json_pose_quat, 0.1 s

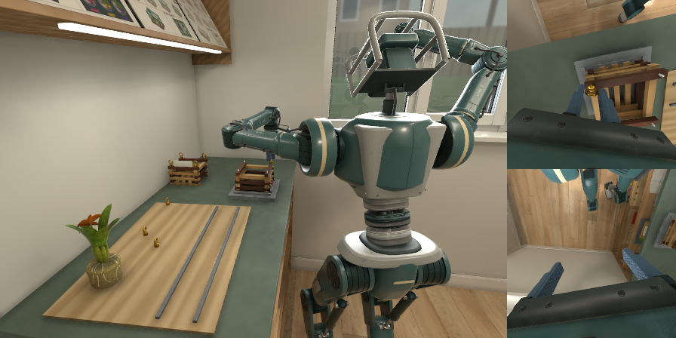R 302 -183 457, 0 0 -100, 0 100 0, 110. L 502 269 150, 0 1 -100, -75 67 0, 27. Base. Camera -757 493 550, 94 -10 -34, -12 -99 -2
{"right": {"position": [0.302, -0.183, 0.457], "rotation": [0.000, 0.000, 1.000, 0.000], "gripper": 0.110}, "left": {"position": [0.502, 0.269, 0.150], "rotation": [0.001, -0.408, 0.913, 0.002], "gripper": 0.027}, "base": [0.000, 0.000, 0.000]}

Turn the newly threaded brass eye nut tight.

{"left": {"position": [0.502, 0.269, 0.149], "rotation": [0.004, -0.624, 0.781, 0.000]}}
